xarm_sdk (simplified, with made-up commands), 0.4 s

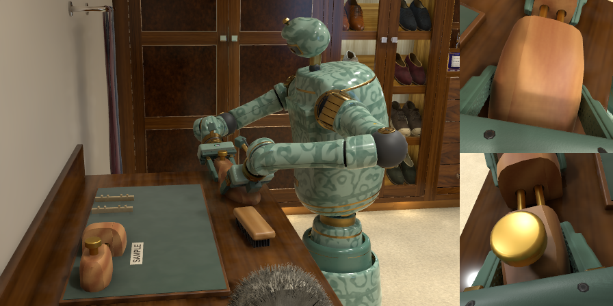R 428 196 17, -21 83 -51, 97 24 -1, 55. L 403 314 18, 19 -74 -64, -97 -25 1, 88. Base. Camera 599 1671 499, -12 -96 -27, -99 12 1
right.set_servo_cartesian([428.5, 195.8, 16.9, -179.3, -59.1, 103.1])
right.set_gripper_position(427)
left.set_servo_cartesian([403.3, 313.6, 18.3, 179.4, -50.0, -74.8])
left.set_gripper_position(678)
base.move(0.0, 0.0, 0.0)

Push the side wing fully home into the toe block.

right.set_servo_cartesian([429.2, 194.1, 18.9, -179.3, -59.1, 103.1])
right.set_gripper_position(582)
left.set_servo_cartesian([402.7, 316.4, 20.2, 179.3, -50.0, -74.7])
left.set_gripper_position(801)
base.move(0.0, -0.1, 0.0)
